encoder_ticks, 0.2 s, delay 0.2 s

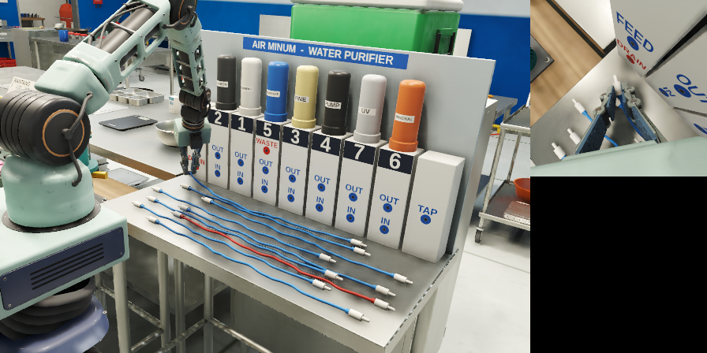R joints -6 53 20 89 -1 19 -45, 624 291 67, 26 36 -90, 86 -50 5, 13. Torso joints 439. Base. Camera -316 -682 563, 76 55 -36, 60 -80 5
1978,2653,2280,3056,2041,2260,1542,13,439,0,0,2048

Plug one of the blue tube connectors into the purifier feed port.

1832,2578,2131,3097,2107,2233,1763,0,439,0,0,2048
